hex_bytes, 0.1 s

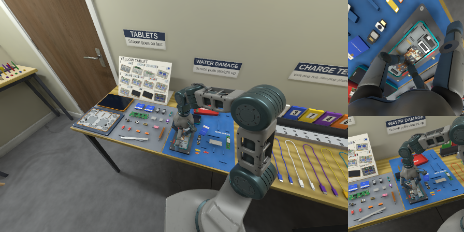R 48 598 448, 0 100 0, -96 0 29, 18, tips 0 -18 158, 118 0 144, 0 19 158, -118 0 144. Base. Camera 633, 0 72 70, 100 0 0

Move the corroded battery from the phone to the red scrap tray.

8008007F8800800800FB28008008007E480081180080080081C800811800800800
